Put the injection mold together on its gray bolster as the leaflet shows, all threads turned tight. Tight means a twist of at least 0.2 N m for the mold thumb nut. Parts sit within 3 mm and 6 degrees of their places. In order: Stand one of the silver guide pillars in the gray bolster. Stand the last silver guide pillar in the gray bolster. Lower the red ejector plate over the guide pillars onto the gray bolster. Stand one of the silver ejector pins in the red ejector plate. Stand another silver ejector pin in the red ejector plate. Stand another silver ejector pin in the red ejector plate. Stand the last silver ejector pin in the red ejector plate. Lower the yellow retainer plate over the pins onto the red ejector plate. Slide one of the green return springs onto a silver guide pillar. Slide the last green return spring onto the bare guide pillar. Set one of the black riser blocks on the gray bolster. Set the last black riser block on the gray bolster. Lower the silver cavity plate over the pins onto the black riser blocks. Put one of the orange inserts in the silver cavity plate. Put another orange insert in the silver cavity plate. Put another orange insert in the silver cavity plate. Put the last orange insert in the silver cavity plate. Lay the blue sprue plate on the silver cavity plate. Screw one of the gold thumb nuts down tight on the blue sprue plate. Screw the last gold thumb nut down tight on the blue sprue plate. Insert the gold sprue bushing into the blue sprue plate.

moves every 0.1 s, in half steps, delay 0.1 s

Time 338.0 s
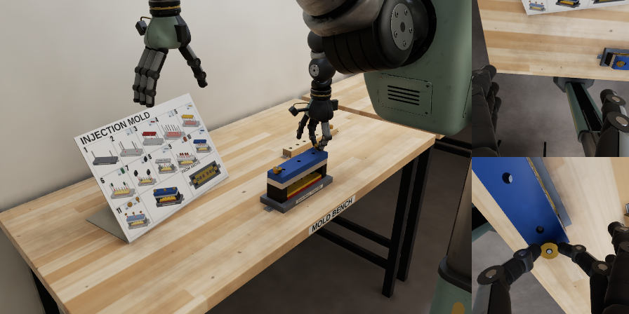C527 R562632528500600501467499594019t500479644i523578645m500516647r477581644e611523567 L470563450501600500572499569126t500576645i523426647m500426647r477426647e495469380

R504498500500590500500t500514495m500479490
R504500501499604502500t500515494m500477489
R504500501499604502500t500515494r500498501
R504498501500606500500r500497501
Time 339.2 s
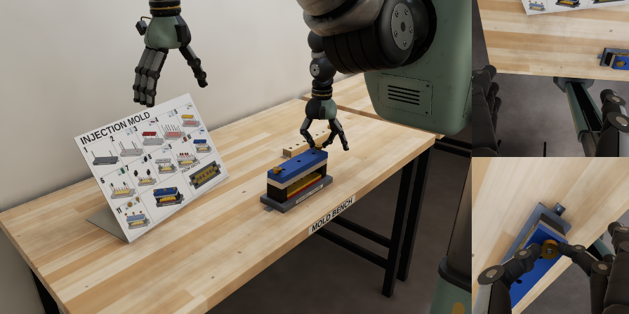C527 R563633529500600500598500479018t500480644i523578645m500516646r477579645e616531568 L470563450501600500572499569126t500576645i523426647m500426647r477426647e495469380

R502498501500606500500
R502498501500604500500e502506501
R503498499500606500500e494486500
R503498499502606501500
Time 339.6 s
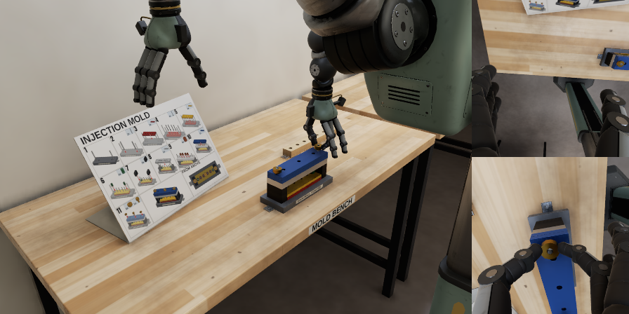C527 R563633528501600499553499415018t500481644i523578645m500517646r477579645e616531568 L470563450501600500572499569126t500576645i523426647m500426647r477426647e495469380

R503498499502606501500
R502498501500606500500e506508502
R502498501500604500500e496488499 Le498498506
R502498501500604500500e494486500
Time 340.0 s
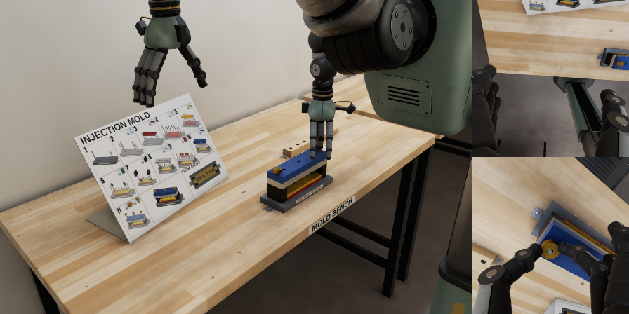C527 R563633528500600499476500403018t500481644i523578645m500517646r477578645e616532568 L470563450501600500572499569126t500576645i523426647m500426647r477426647e495469380

R502498501500606500500
R502498501500604500500
R502498501500606500500e494492500
R502498501502606501500
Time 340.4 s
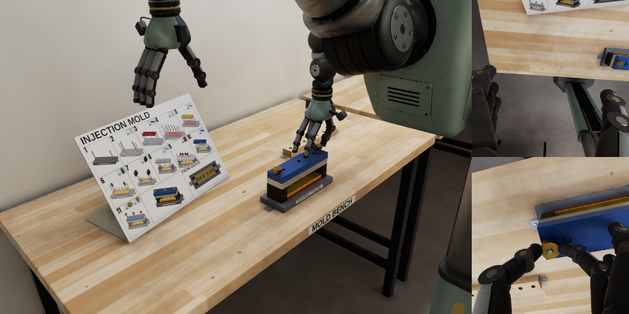C527 R563633527500600499414500449018t500481644i523578645m500517646r477578645e616532568 L470563450501600500572499569126t500576645i523426647m500426647r477426647e495469380

R502496501502604501500e496502499
R502498501500604500500
R501498503500598500500
R504498501500562500500
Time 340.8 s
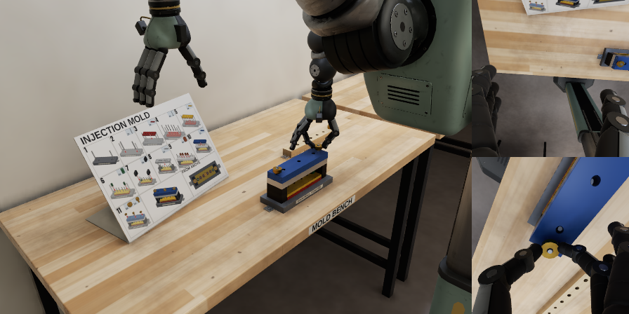C527 R562633527500600500404500527018t500481644i523578645m500517646r477578645e615532568 L470563450501600500572499569126t500576645i523426647m500426647r477426647e495469380

hold
hold
hold
R504498501500500500500t500507498m500487496
Rt500499500m500499500e496494499
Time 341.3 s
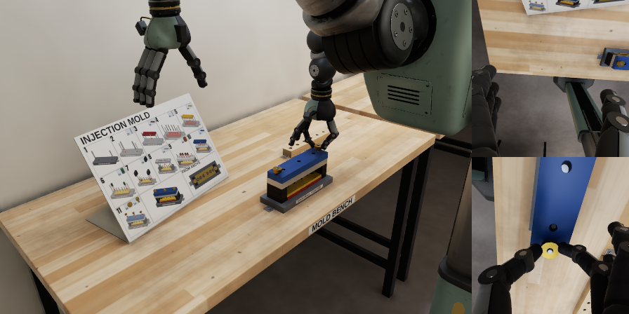C527 R562633527500600500414500552018t500481644i523578645m500517646r477578645e616533568 L470563450501600500572499569126t500576645i523426647m500426647r477426647e495469380

Rm500501500
R504498500
Rt500500499m500501499
Rt500499500
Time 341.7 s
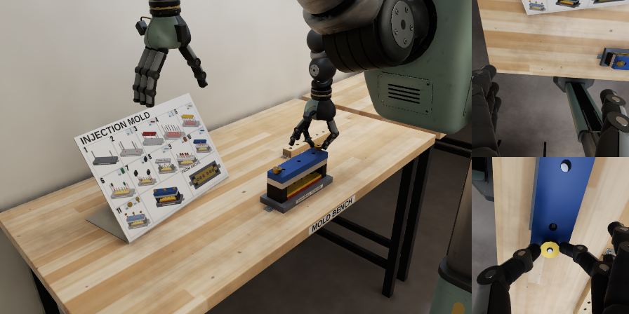C527 R562633528500600500415500552022t500479644i523578645m500519647r477578645e616533568 L470563450501600500572499569126t500576645i523426647m500426647r477426647e495469381

Rt500497500m500502500
Rm500502500
Rt500499500
Ri500510495m500502500r500510495
Rt500499500i500515491m500502500r500514492
Ri500516491r500517489
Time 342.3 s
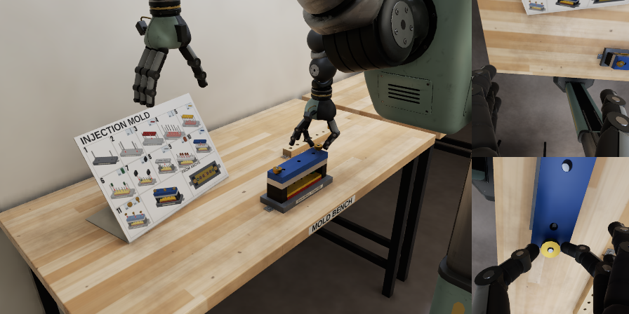C527 R563632528500600500415500552027t500477644i523580645m500521646r477581644e616532568 L470563450501600500572499569126t500576645i523426647m500426647r477426647e495469381

R503500499500474500500t500499501i500513491r500514490
R503500497500430500500i500511492r500511492
R505498498500402500500i500504496e494484500
R504498500500392500500r500503497
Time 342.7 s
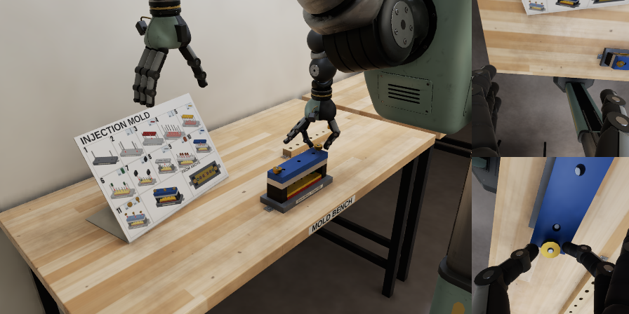C527 R563633527500600500405500530029t500476645i523596635m500523646r477599632e615532568 L470563450501600500572499569126t500576645i523426647m500426647r477426647e495469380

R504498500500390500500i500504496
R504498500500390500500i500506495r500503498e497482501
R504500500500390500500
R504500501500390500500r500503497e493482497
